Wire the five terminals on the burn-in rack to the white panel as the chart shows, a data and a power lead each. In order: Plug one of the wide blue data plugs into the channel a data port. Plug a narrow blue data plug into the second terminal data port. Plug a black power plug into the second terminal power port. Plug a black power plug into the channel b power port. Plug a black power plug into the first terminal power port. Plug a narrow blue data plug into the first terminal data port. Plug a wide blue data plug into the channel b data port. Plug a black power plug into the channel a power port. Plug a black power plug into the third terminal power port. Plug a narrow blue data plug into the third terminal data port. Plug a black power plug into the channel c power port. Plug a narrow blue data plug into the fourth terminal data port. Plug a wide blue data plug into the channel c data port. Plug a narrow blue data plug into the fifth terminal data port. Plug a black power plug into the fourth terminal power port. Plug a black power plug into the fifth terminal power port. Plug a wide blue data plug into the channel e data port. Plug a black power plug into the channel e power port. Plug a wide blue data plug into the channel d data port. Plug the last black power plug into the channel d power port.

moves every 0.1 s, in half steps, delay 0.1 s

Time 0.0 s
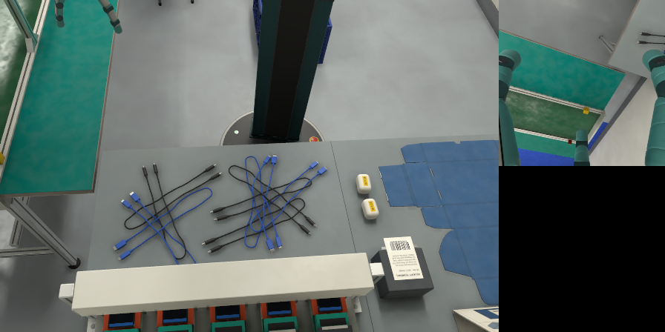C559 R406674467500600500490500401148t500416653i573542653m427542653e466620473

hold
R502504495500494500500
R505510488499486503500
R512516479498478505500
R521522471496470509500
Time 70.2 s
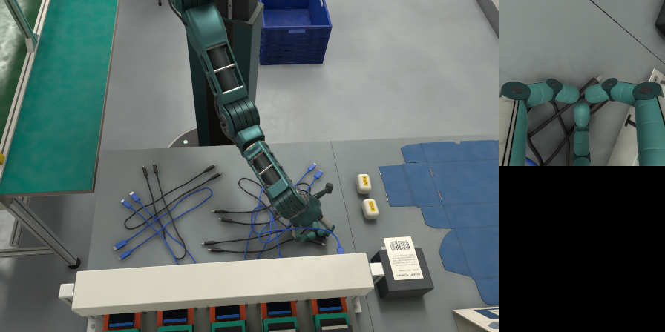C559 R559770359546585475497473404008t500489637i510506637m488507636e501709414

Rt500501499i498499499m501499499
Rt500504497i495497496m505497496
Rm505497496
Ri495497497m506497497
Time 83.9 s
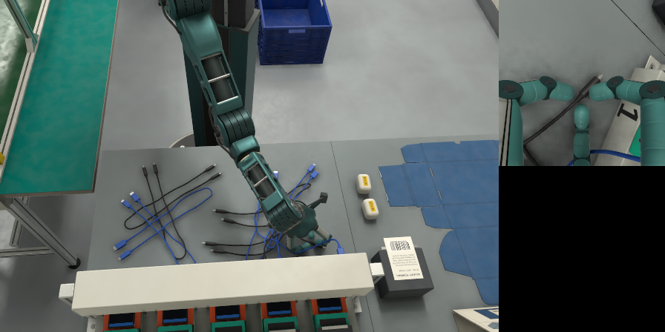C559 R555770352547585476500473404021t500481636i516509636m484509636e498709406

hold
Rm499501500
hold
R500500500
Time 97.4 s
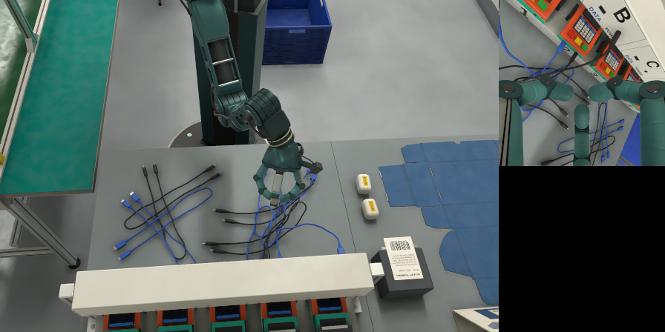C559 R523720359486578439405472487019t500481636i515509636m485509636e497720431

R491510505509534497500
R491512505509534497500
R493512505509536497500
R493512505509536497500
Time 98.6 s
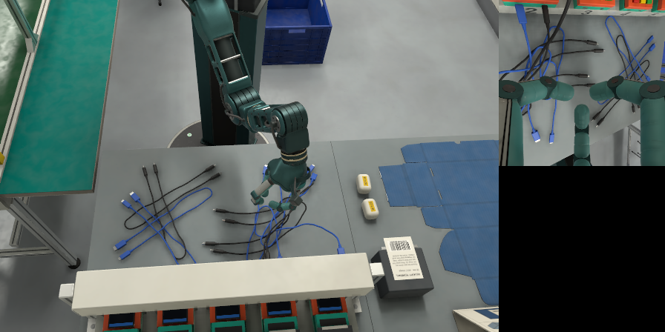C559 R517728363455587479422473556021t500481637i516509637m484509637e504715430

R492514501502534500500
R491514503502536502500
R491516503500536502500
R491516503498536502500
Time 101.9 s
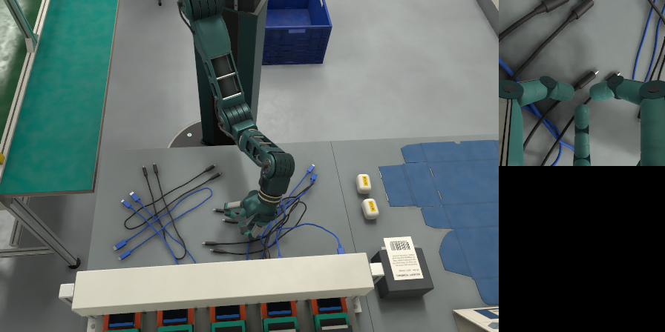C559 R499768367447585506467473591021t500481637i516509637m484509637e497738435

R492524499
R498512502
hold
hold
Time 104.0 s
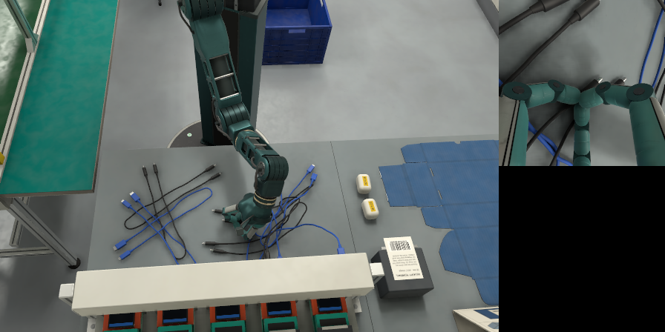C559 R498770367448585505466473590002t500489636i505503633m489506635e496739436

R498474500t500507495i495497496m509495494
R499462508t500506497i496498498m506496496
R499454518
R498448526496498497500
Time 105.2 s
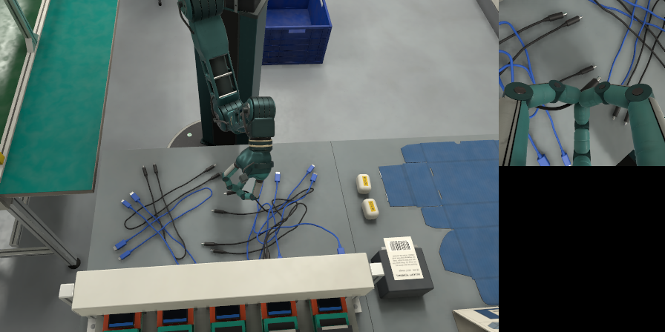C559 R501742379461586466441505581001t500490637i504503634m490506637e494746448

R536472514487466504500t500509494i493496495m510494492
R539476508489466506500i492495494
R542482504493466509500t500508494i494496495m509495493
R544486503494466511500t500507495i495497496m508496494
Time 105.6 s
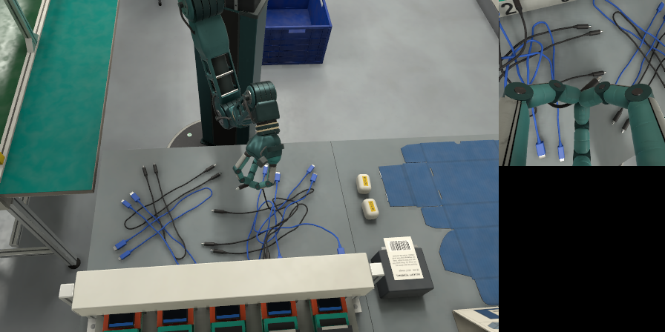C559 R510737380468580450422507562001t500490637i504502634m490506637e496747450

R544488501494466511500
R545488499494466511500
R545490499494466511500
R545492499492466511500t500508495i494496496m509495494
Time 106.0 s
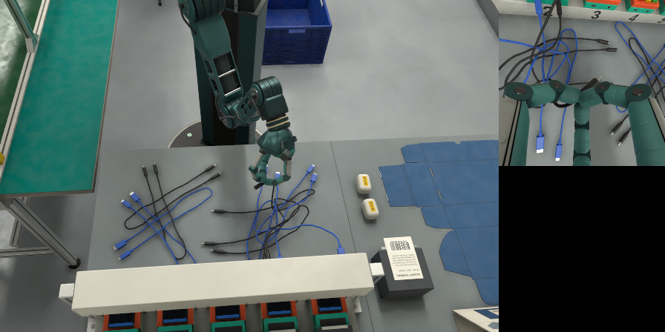C559 R520734380474575439409502540001t500490637i504503634m490506637e498747451

R545490499492466511500t500507495i495497496m508496494
R545490499492466511500
R545490499492466511500t500508495i494497496
R547492497492466511500
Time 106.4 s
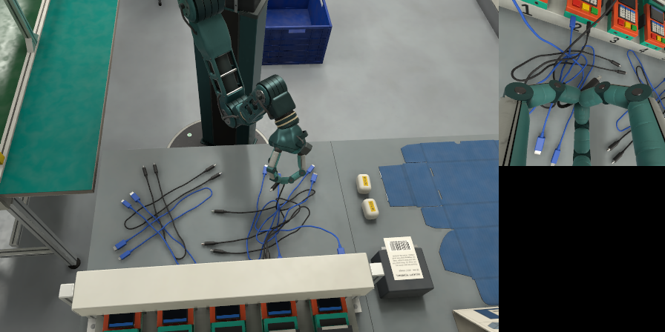C559 R530732379485570430401495516001t500490637i504503635m490506637e500746451

R547496495492466513500t500508494m509495493
R548502489494468513500t500509493i492496494m510494492
R549506483496468514500t500508494i493496495m509495493
R546516475500468516500t500507495i494497496m508495494
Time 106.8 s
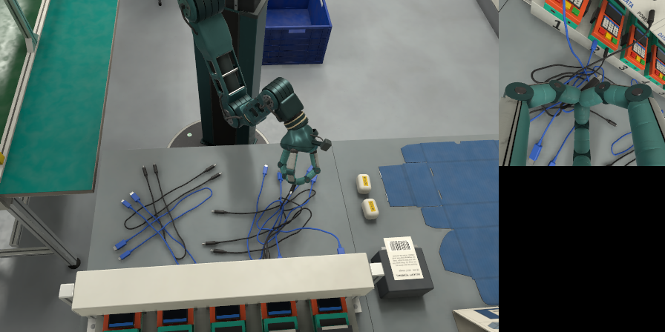C559 R539732377494566425401486496001t500490638i504503635m490506637e501746451

R540530465503468519500
R529544456505470519500
R518554446510470518500t500508494i493496495m509495493
R511562439516472516500t500509493i492496494m510494492
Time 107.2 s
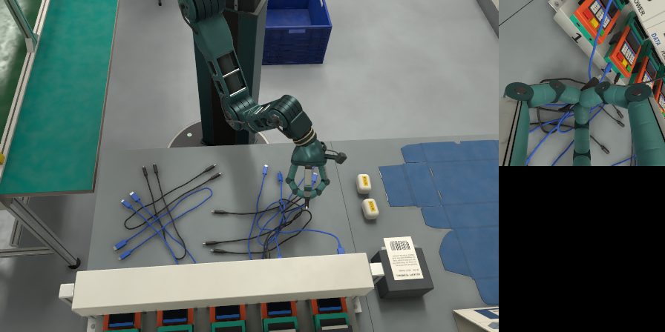C559 R548741367503568427409472470001t500490638i504503635m490506637e502742444

R508568434520476517500t500510493i491495493m511494491
R506566432518482513500
R506558434513490508500
R503544440
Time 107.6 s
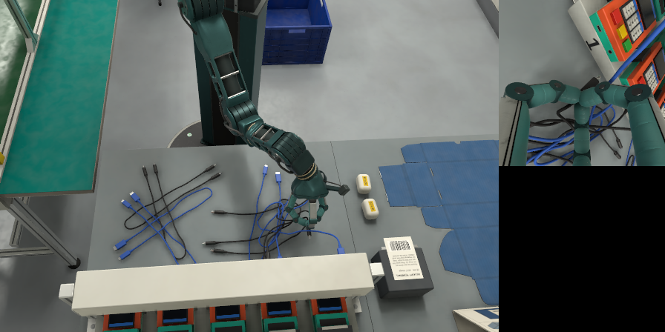C559 R549755353505577437417468455001t500490638i504503635m490506637e503734434

R503526450
R501512464
R501504482
Rt500509494i493496495m510494493
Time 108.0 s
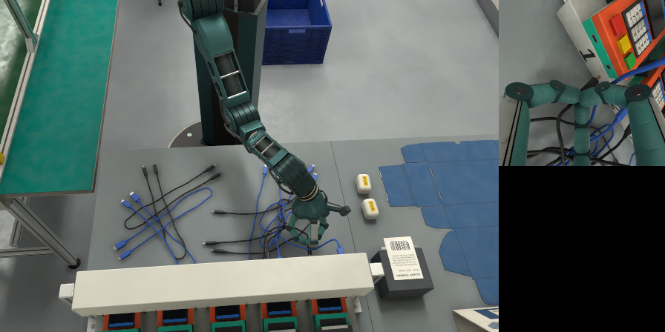C559 R550759345505578437417468454001t500490638i504503635m490506637e503729429

Rt500508495i494497496m508495494
hold
R503496494500502500500
R510490485500504500500
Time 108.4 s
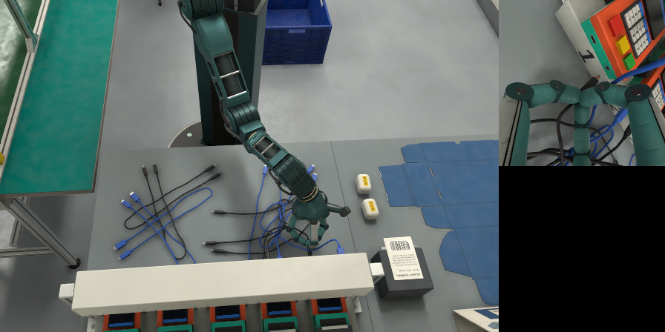C559 R550759345505578437417468455001t500490638i504503635m490506637e503729429

R511490483
R504498488
R497504493
R495506495
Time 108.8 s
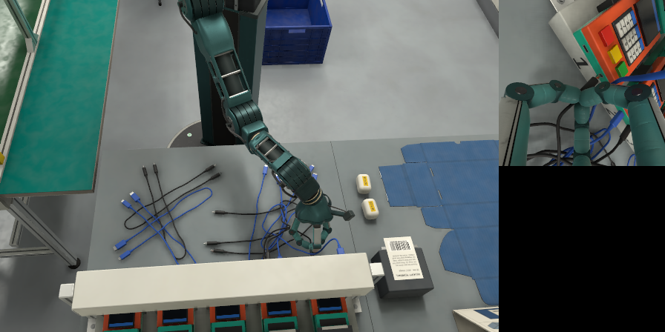C559 R551758342504578437416468456001t500490638i504503635m490506637e504726427

R495506495
R495508495
R497506493
R499502494
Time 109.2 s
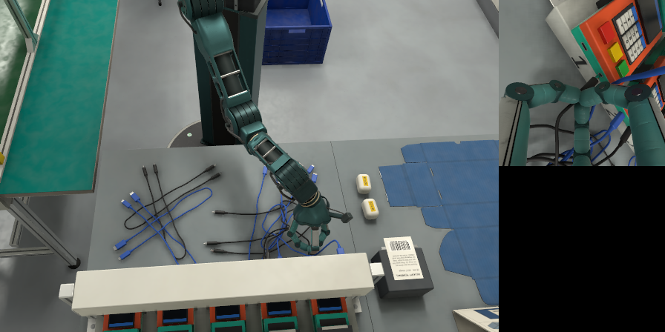C559 R550760342504578437416468456001t500490638i504503635m490506637e504726427

R501496492t500508494i493496495m509495493
R502494488t500509493i492496494m510494492
R502496488t500510493i492495493m511494491
Ri491495493
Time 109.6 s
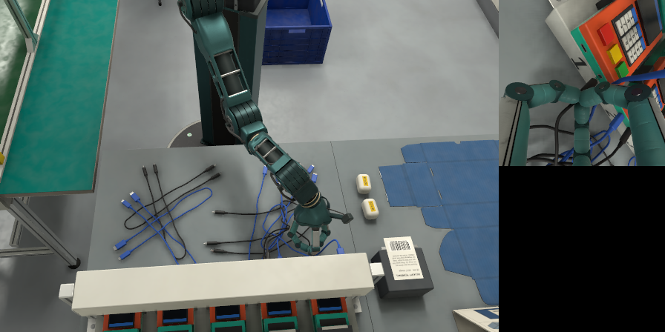C559 R551759341504578437416468455001t500490638i504502635m490506637e504725426

hold
hold
R500500500
R499500510
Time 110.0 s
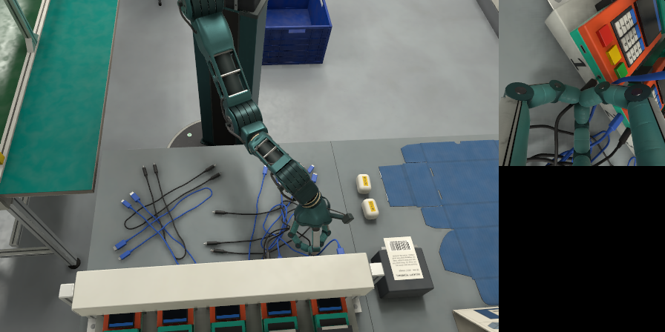C559 R551759341504578437416468456001t500490638i504502635m490506637e504725426

R499502518
R499500520t500508495i494497496m508495494
R500500514
hold
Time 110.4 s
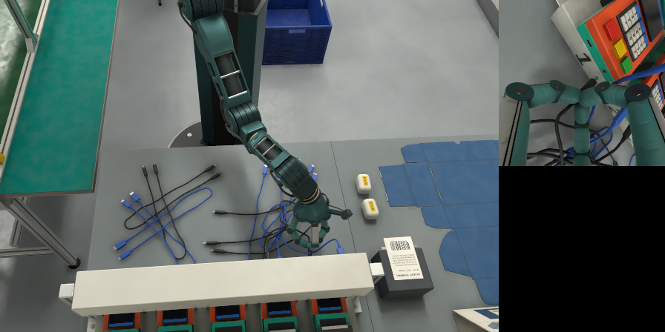C559 R550759344504578437416468456001t500490638i504503635m490506638e504728428

hold
hold
R500496498496498499500
R503492494490494499500
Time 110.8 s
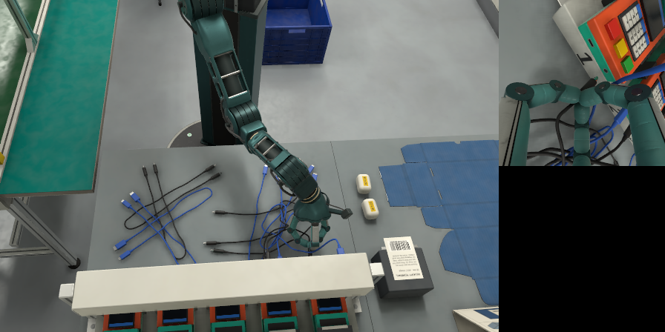C559 R550759344504577437416468456001t500490638i504503635m490506638e504728429

R503490492486492498500
R503492492488492498500
R501498494492494499500
R499502494
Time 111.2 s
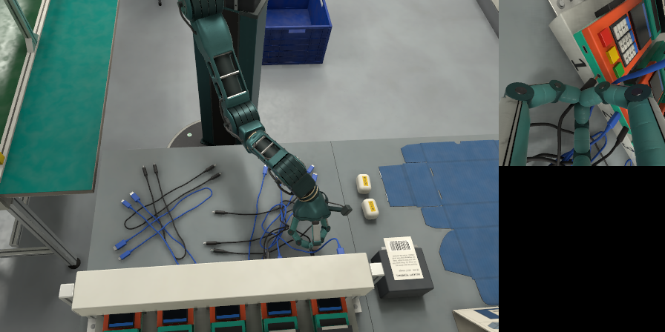C559 R551757343509572431418465454001t500490638i504503635m490506638e503730430

R497506493
R497506493
R497506495
R497506495
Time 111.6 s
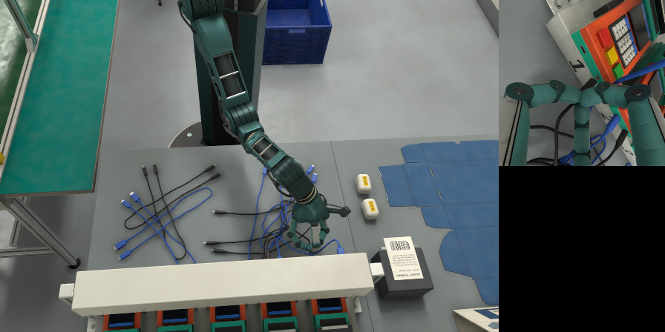C559 R551758341509571430418465454001t500490638i504503635m490506638e502730430

R499504496
R499500494t500508494i493496495m509495493
R501500490i494496495
R501500490t500509494i493496495m510494492
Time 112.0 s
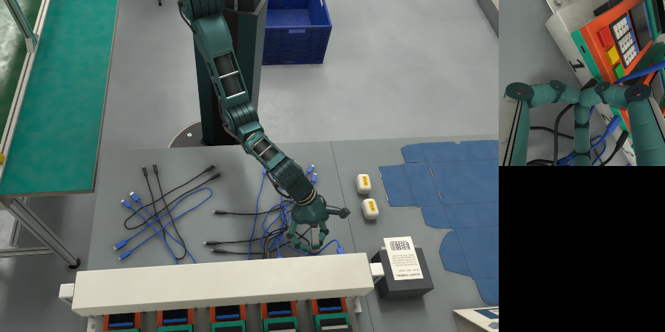C559 R551759341509571431419465454001t500490638i504503635m490506638e502730429

Rt500510493i492495494m511494491
R499500492i491495493m512493490
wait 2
R499500490
R500500486
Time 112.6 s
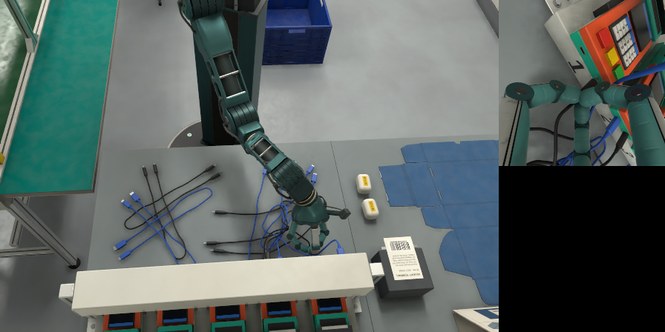C559 R551759341509572431419465454001t500490638i504503635m490506638e502729429

R499498478
R500498474
R500500472
R500500472m512493491
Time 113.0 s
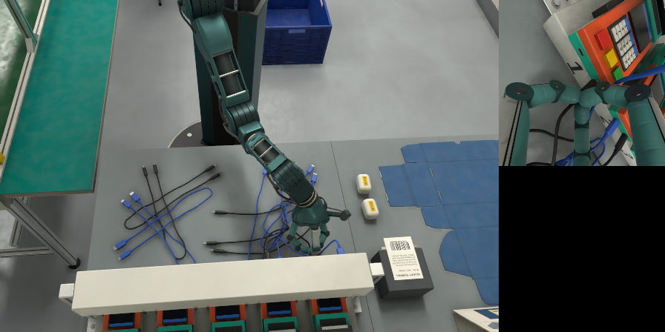C559 R551758339509572431419465453001t500490638i504502635m490506637e503727427

hold
R501498482
R500500488
R501500496
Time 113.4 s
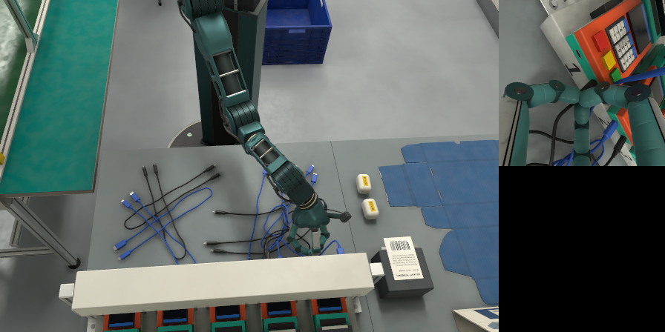C559 R551759339509572431419465453001t500490638i504502635m490506637e503728427

R500500502
R499500506
R499500506
Rt500508494i494496495m509495493
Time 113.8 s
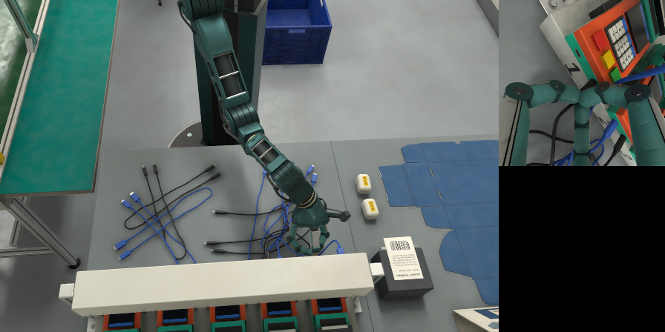C559 R551759339509571430418465454001t500490638i504503635m490506638e502729428

Rt500509494i493496495m509495492
Rt500510493i492495494m510494491
Ri492495493m511494491
Rt500505495i497498496m506496493
R499498504t500495497i507504499m497502497
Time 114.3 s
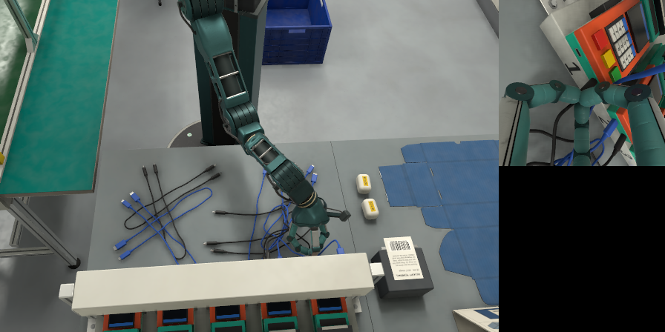C559 R551759339509571430418465454001t500490638i504503635m490506638e502729428

R499494508t500489499i514508501m491505499
R498486514t500487500i515509502m490506500
R497474520t500492501
R496466524i507504501m497502500
